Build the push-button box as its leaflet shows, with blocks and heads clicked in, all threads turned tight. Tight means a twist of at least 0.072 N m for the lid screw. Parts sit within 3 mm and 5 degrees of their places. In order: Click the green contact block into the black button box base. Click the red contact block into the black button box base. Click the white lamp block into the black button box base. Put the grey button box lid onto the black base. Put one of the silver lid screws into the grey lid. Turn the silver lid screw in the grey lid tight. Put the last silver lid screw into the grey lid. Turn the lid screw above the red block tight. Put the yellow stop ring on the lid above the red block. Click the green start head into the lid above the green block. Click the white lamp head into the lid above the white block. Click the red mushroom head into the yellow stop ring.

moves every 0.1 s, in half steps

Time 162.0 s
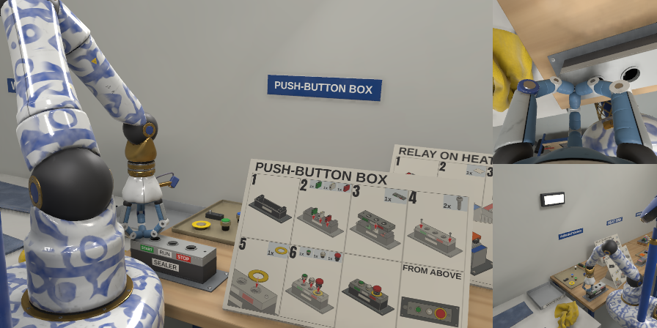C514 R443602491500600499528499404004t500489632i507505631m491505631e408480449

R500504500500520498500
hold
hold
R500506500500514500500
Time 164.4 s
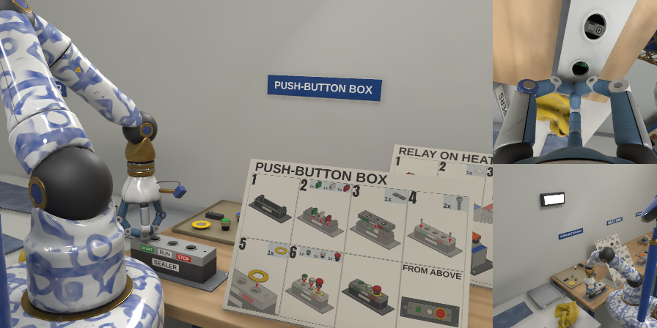C514 R443602491500600498435498424004t500489632i508503631m491506631e396487450

R500504500500500500500t500503499i498501500m501497499
R498504502t500501500i499500500m500499500
R498504502500498500500t500499500i501500500m499500500
Rt500498500i501501500m499501500
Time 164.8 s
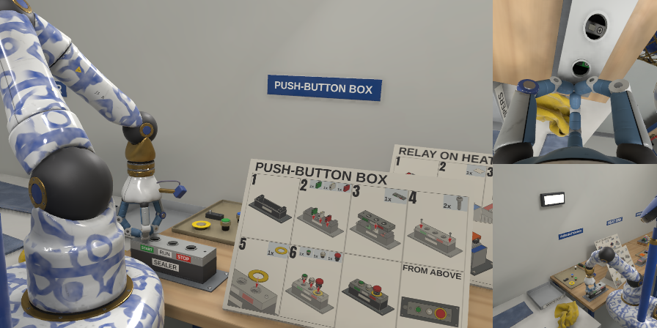C514 R443602491500600498436498423005t500489632i508503631m491506631e396487450

R500504500500498500500t500497500i502501500m498501500
R500502500500492500500m497501500
R500502500500456500500t500497501i502501500
R500500502502418502500m497502501
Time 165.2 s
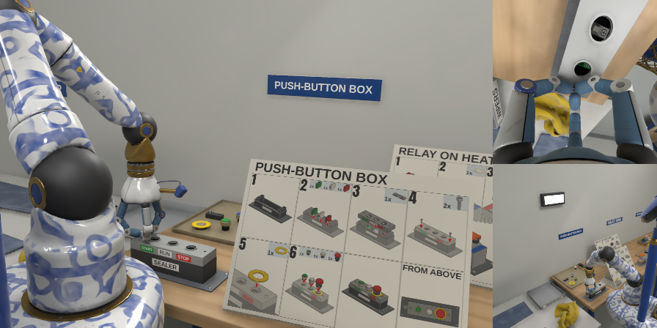C514 R443602491500600498448498415008t500487630i510504631m489506630e398486450

R500500502500398502500
R498500500500394502500t500498502e536478494
R498502500500392502500t500498502m500501501
R500502500500394502500t500498502
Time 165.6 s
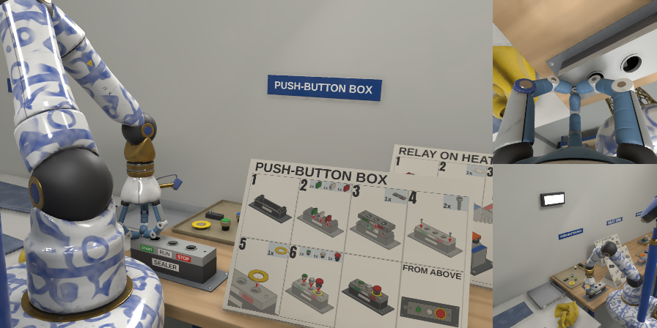C514 R442602491500600499521499402011t500486631i511505631m487508631e406481449

R500502500500394502500
R500502500500392502500t500498502
R500502500500392502500
R500502500500392502500t500498502
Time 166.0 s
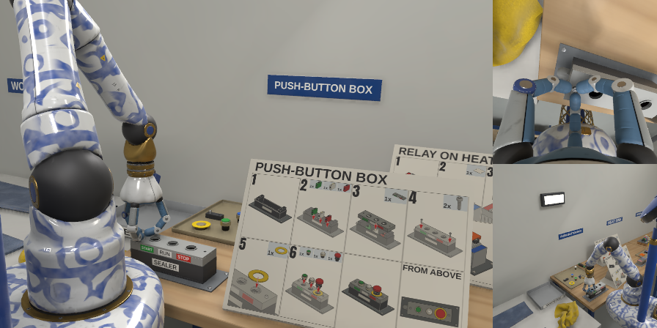C514 R442602491500600499584499445011t500486631i511505631m488508631e415477448

R500502498500394502500m500500501
R500502498500400502500
R502502500500436502500
R502504500500476500500
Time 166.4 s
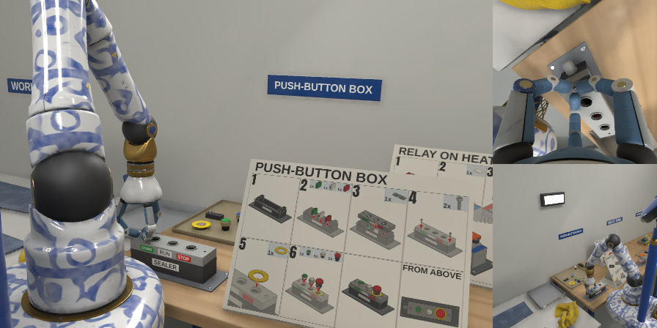C514 R442602491499600499600501508011t500485632i511505631m488507632e422474447

hold
R500504498t500501502i499501502m501499502
Rt500504501i497500502m503498501
hold
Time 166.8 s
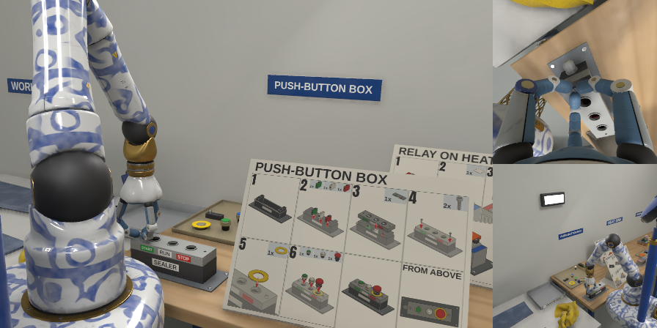C514 R442602491500600499600500510007t500488632i510505632m490506632e422474447

Rt500504500i496498500m504498500
Rt500504500i501501500m500500501
Rt500502500
Rt500501499i497499498m503498498
Rt500501498i494497497m504497497
hold
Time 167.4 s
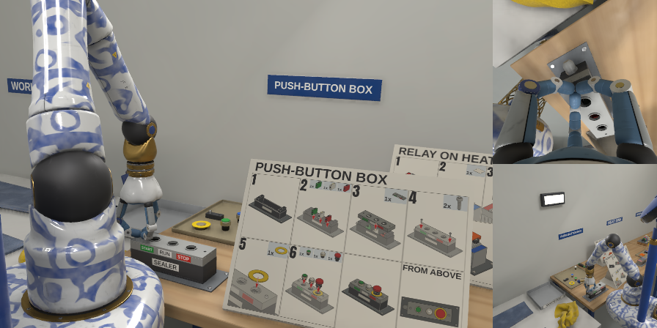C514 R442602491500600499600500510004t500490632i509505631m491505632e422474447

Rt500502499
Ri495498498
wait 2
R500504500500514500500
R500504500500524500500
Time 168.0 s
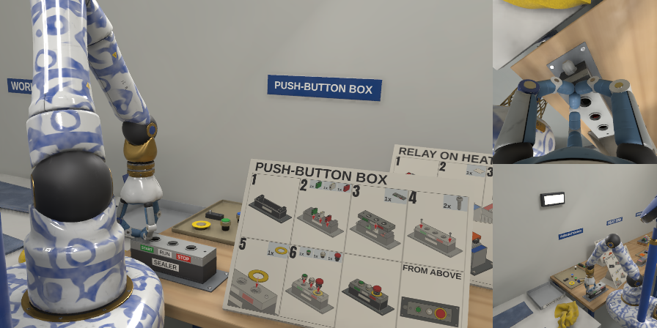C514 R443602491500600499600500505004t500490632i509504632m491505632e422474447

R500504500498530500500
R500504500498532500500
R500504500500532500500
R500504500500532500500
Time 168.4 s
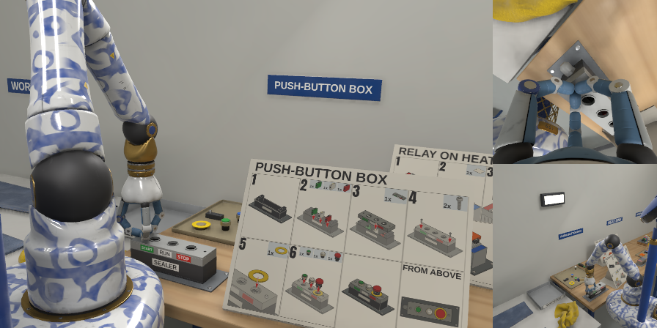C514 R443602491499600499599500484004t500490631i509504632m491506632e420475448

R500504500500532500500i495499498
R500504500500532500500i495500498
R500504500498530498500e480508505
R500504500498530498500
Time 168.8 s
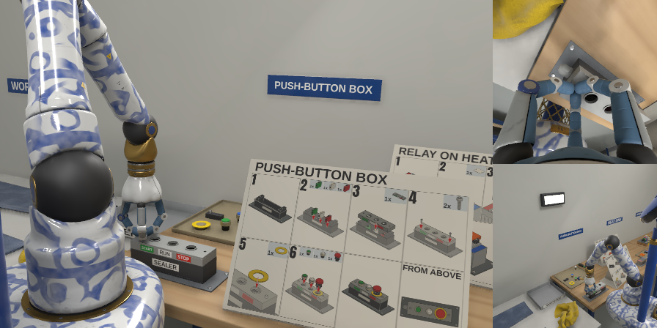C514 R443602491500600499593500464004t500490631i509504632m491507632e418476448

R500504500500532500500
R502504498500532500500
R500504500500532500500
R500504500500530500500
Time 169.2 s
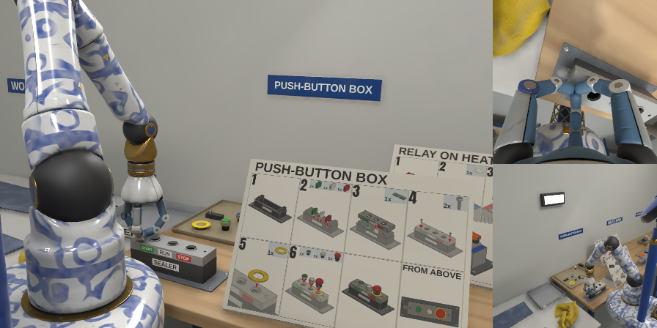C514 R443602491500600499584500445004t500490631i508504632m491507632e416476448

R500504500500532500500i495500498m503495497
R500504500498532498500
R500504500498532498500
R500504500500530500500
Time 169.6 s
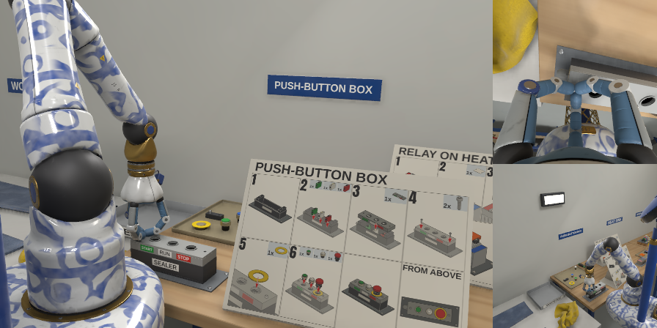C514 R443602491500600499570499429004t500490631i508504632m491507632e413477448

R500504500500532500500i495501498m504493497
R500504500500532500500
R500504500500532500500
R500504500500532500500
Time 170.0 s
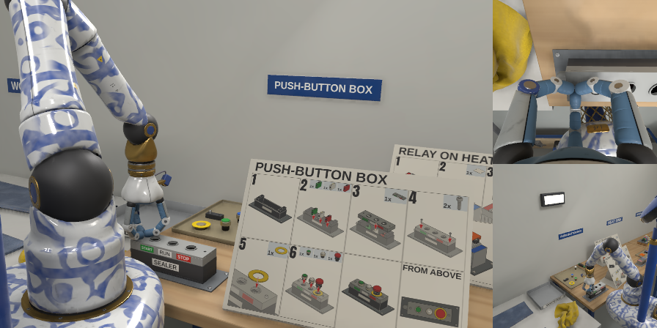C514 R443602491499600499554500416004t500490632i508505631m491506632e412478448

R500504500500532498500
R500504500500530498500e478512505
R500504500500530500500
R500504500500532500500
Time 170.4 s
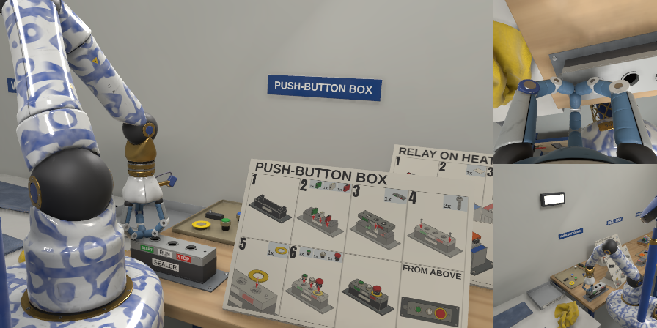C514 R443602491500600499536499407004t500490632i507505631m491506632e409479449

R500504502500532500500
R500504502498530498500
R500504502498520500500
Ri497499499m503494497
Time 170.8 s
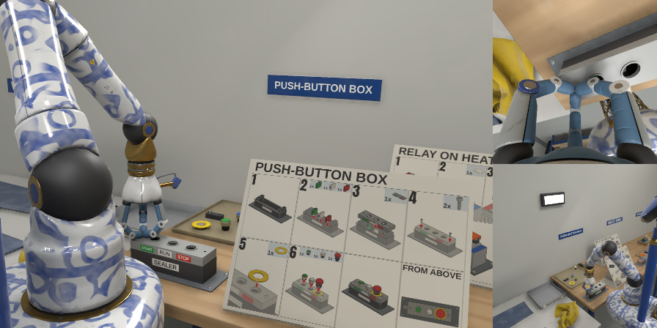C514 R443602491500600498521499402004t500490632i507505631m491506632e406481449

hold
hold
R502504502500514498500
R502504502500524498500
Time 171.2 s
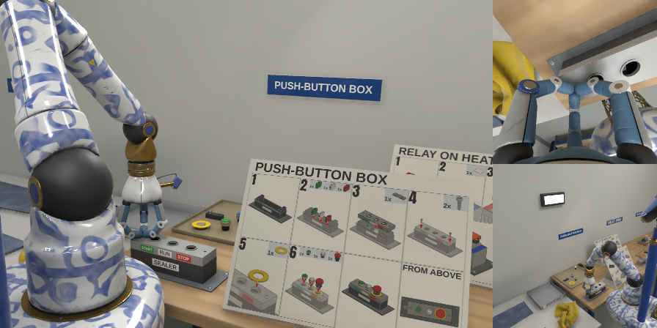C514 R443602491500600499515499401004t500490632i507505631m490505632e406481449

R502504500500530498500
R502504500500530500500
R500504502500530500500
R500506502500530500500i498499499m505495496
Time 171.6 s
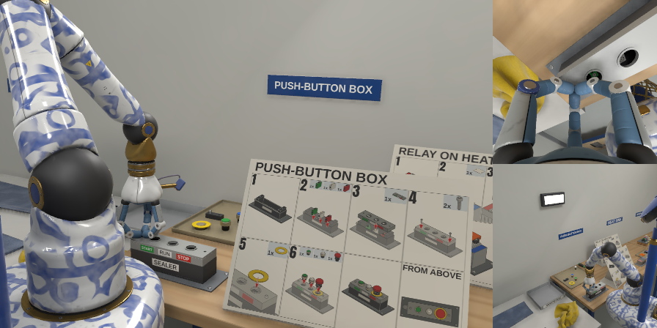C514 R443601491500600499496499400004t500490632i507505631m490505632e404482449

R502506502500530498500
R502504502500530498500
R502504502500530500500
R502504502500532500500
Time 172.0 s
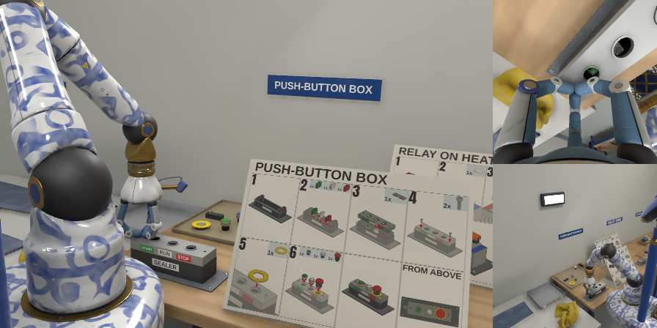C514 R443602491500600499476499403004t500490632i508504631m490506632e402483450

R502504502500532500500
R502504500500530498500
R502504500500530498500
R502504500500530500500
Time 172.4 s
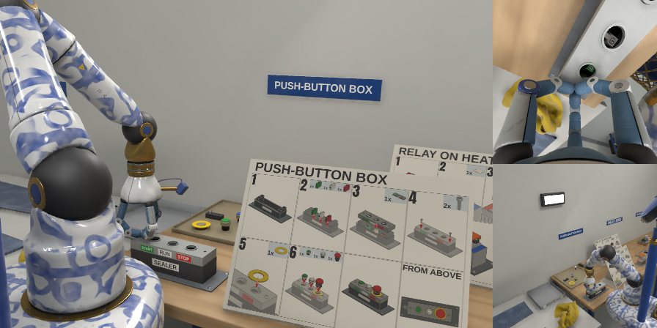C514 R443602491501600499456499410004t500490632i508504631m491506632e399485450

R502504500500530500500
R504504500500530500500
R502504500500530498500
R502504500500530500500
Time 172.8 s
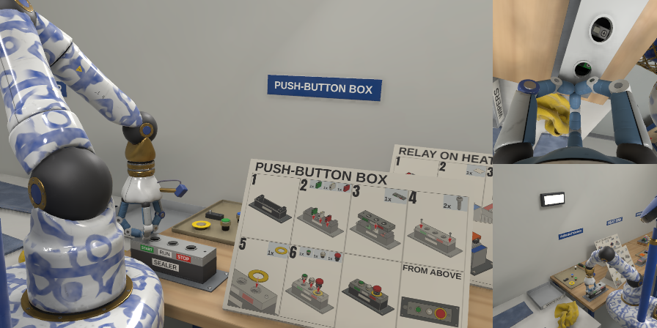C514 R443602491500600499440499420004t500490632i508504631m491506632e397486450

R502504502500520500500
hold
hold
R500500500500500500500i497501500m505493495
hold
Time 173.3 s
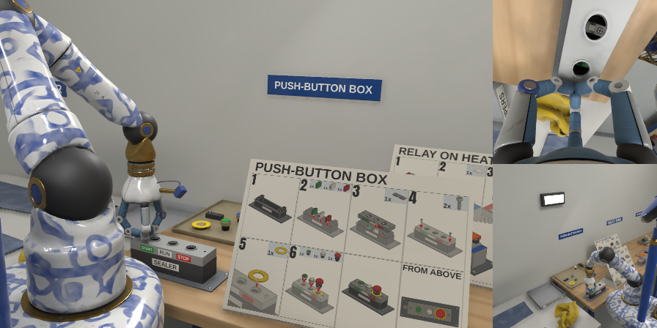C514 R443601491500600498436499423004t500490632i508504631m491506632e397487450

hold
Ri498501500m505495496
R500500500500500500500
hold
hold
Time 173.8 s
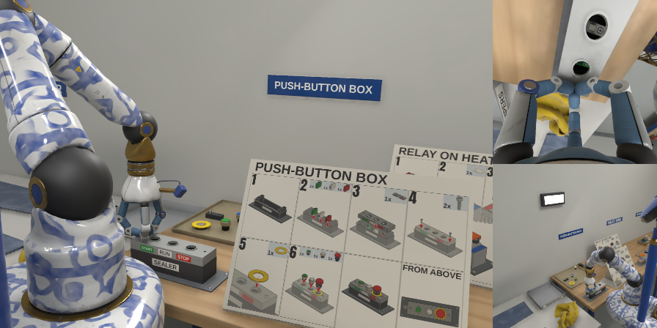C514 R443601491500600498436499423004t500490632i507505632m490504632e397487450

Rt500504498i498499499m506496496
Ri497498499
R502502500t500502499i499499500m503498498
R502506502t500499500i500500499m500500499
R502508502i501501500m499500500
R502506502500496500500t500497500i502501500m498501500
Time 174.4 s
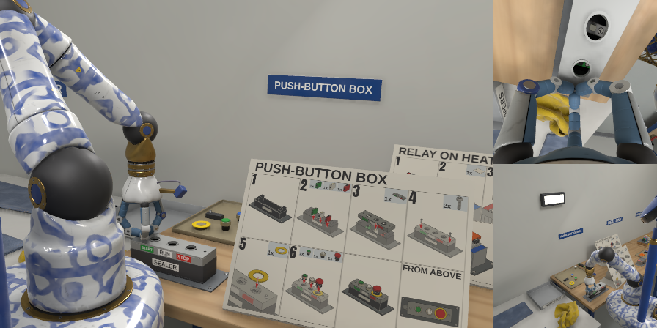C514 R443602491500600499436499423005t500490631i508506631m490505631e397487450

R502504502500470500500i503501501m497501501
R502504500500430500500t500495501i504502501m497502501
R500502500500402502500t500495502i504502501m496502501
R500500500500394502500t500495502i504502501m496503501
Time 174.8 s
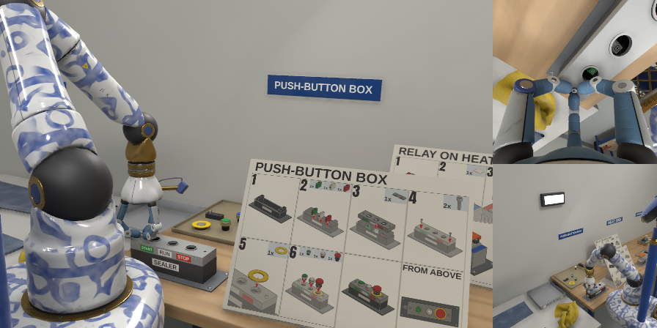C514 R443602491500600499483499401012t500486631i510507631m487506631e402484450

R500500502500392502500t500496502
R500500500500392500500t500496502m499501501
R500500500500392502500i503500501
R498500500500392502500i502500501m502499500
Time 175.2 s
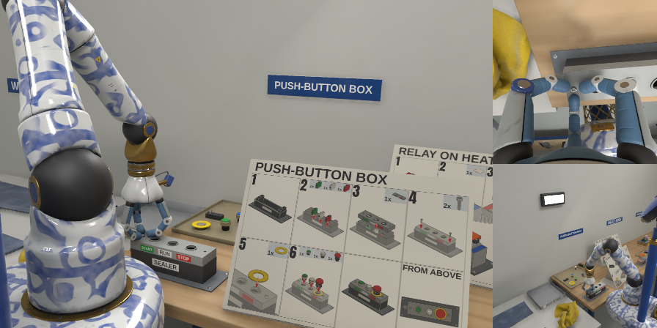C514 R443602491500600499557499418017t500483632i513508632m485508632e411478448

R500500500500392502500t500499501i500499500
R500498500500394502500i498500500
R500498500500394502500t500500501i500500501m500501501
R500498500500392502500
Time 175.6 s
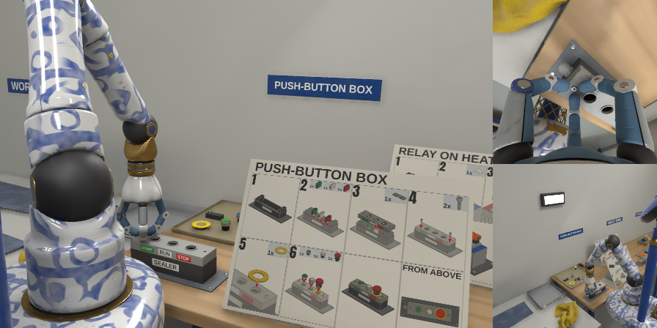C514 R443601491500600499598500482016t500483633i513508632m486507632e419475448

R500498500500394502500t500501500
R500498500500394502500i501500500
R502498500500394502500
R502498500500394502500e522496499
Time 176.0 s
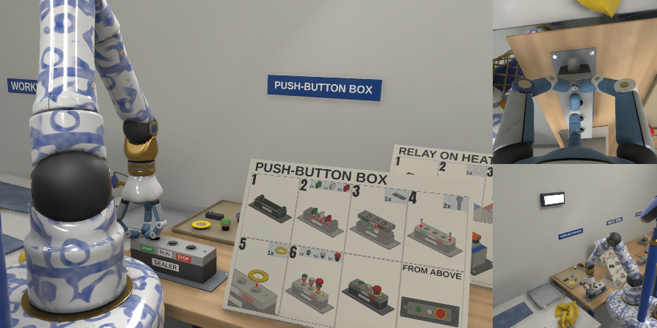C514 R443601491500600499583501556016t500483633i514508633m486508633e426473447

R500498500500394502500
R498498500500394500500
R502498500500420500500
R502500500500462500500
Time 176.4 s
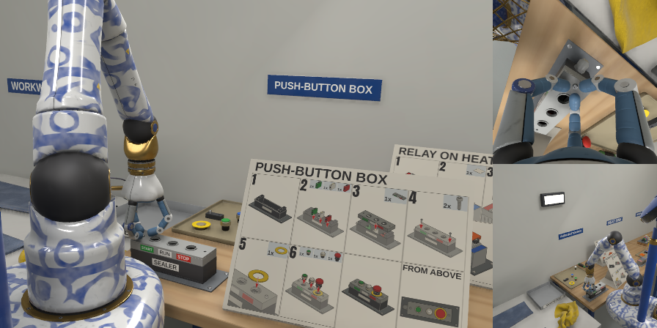C514 R443601491500600499533501594016t500483633i514508633m486508633e430472446

R500500500
hold
hold
R498500500500498502500
R498500500500494502500
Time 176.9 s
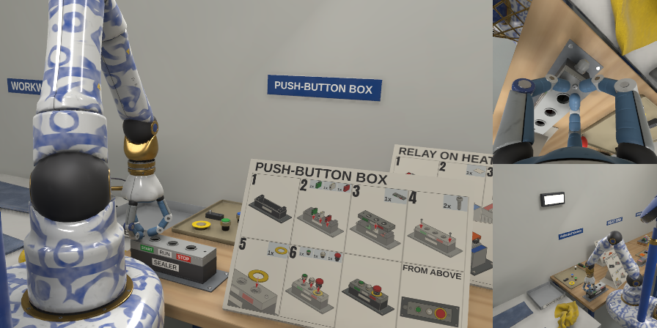C514 R443601491500600499532501595016t500483633i514508633m486508633e431472446

R498502500500492500500
R498502500500490500500
R498502500500490500500
R500502500500490500500
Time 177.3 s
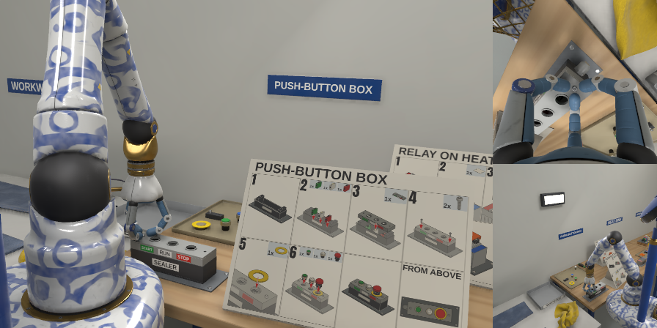C514 R442601491499600499525501597016t500483633i514508633m486508633e431472446

hold
hold
Rt500501500m501500500
Rt500505500i496498500m505498500
Rt500505500
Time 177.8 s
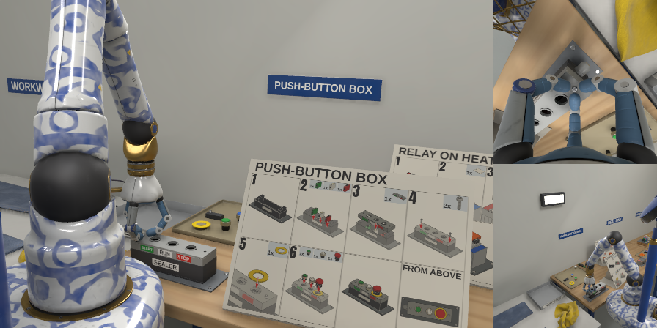C514 R442601491500600499523501597014t500485633i513508633m487507633e431472447

Rt500505500i496498500m504497500
Rt500505500i496497500m504497500
Rt500505500i496497500m504497500
Rt500499500i496497500m500500499
